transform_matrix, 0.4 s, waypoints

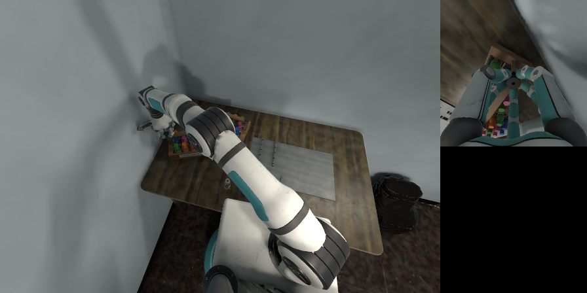R 482 587 162, 0 0 -100, 100 -7 0, 24, tips 0 -20 146, 20 -6 147, 12 15 147, -12 16 146, -19 -6 147. Base. Camera 9 204 923, 51 10 -86, 20 -98 0
matrix: 0.068 0.998 -0.001 0.482 0.998 -0.068 0.003 0.587 0.003 -0.001 -1.000 0.162; gripper: 0.024; thumb: 0.000 -0.020 0.146; index: 0.020 -0.006 0.147; middle: 0.012 0.015 0.147; ring: -0.012 0.016 0.146; little: -0.019 -0.006 0.147
base: 0.000 0.000 0.000

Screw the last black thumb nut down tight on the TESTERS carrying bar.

matrix: 0.061 0.998 -0.002 0.481 0.998 -0.061 0.001 0.587 0.000 -0.002 -1.000 0.160; gripper: 0.036; thumb: 0.000 -0.026 0.146; index: 0.026 -0.008 0.147; middle: 0.015 0.021 0.147; ring: -0.015 0.021 0.147; little: -0.024 -0.008 0.147
